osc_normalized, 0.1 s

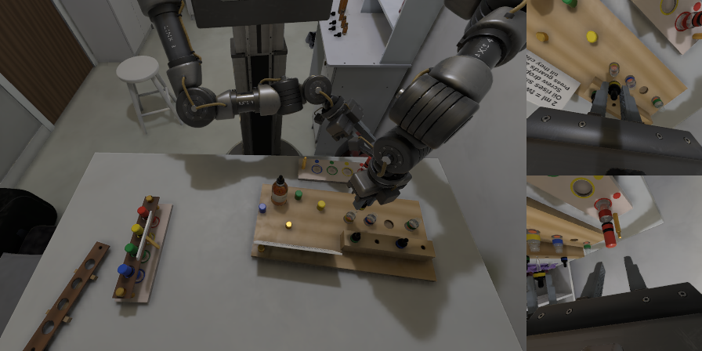R 404 259 136, 51 68 -53, -80 60 0, 34. L 576 193 131, 1 0 -100, -21 98 0, 20. Base. Camera 819 -66 666, -54 4 -84, 10 100 -1

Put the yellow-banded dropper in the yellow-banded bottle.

[0.002, 0.002, 0.003, 0.000, 0.000, 0.000, 0.38, -0.003, -0.003, 0.000, -0.001, -0.001, 0.008, 1.00, 0.000, 0.000, 0.000]
